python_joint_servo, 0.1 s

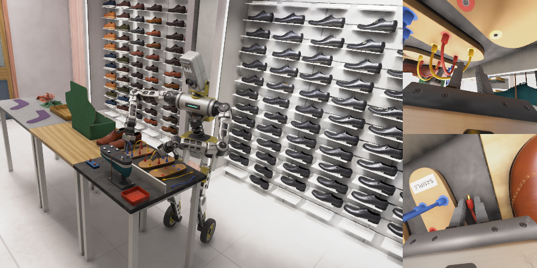R joints 35 87 -70 117 58 -47 -115, 350 -384 17, 29 3 -96, -36 -92 -14, 20. L joints 50 21 -66 93 71 -57 -27, 439 -77 87, 8 -69 -72, 99 10 1, 27. Torso joints 436. Base. Camera 1879 913 944, -85 -39 -36, -45 89 10
right.servo_j([0.612, 1.511, -1.223, 2.043, 1.018, -0.814, -2.013])
right.gripper.move(0.020)
left.servo_j([0.871, 0.365, -1.157, 1.625, 1.240, -0.995, -0.472])
left.gripper.move(0.027)
torso.move(0.436)
base.move(0.000, 0.000, 0.000)

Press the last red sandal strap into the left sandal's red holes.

right.servo_j([0.612, 1.511, -1.223, 2.044, 1.018, -0.814, -2.013])
